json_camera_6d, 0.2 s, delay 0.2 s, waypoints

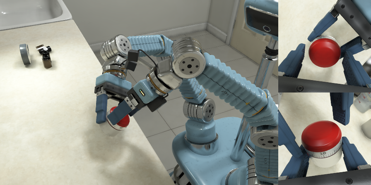R -72 77 717, -1 92 -39, -71 -28 -64, 61. L -41 54 691, -66 59 48, 47 -18 87, 73. Camera 1416, 0 -79 -61
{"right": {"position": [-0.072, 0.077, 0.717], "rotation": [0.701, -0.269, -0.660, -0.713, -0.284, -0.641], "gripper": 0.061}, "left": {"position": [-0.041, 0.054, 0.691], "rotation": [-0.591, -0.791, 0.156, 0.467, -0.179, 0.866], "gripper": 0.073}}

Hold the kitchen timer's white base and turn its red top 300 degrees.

{"right": {"position": [-0.073, 0.076, 0.717], "rotation": [0.694, -0.270, -0.668, -0.720, -0.281, -0.634], "gripper": 0.052}, "left": {"position": [-0.044, 0.057, 0.693], "rotation": [-0.594, -0.789, 0.158, 0.470, -0.180, 0.864], "gripper": 0.073}}
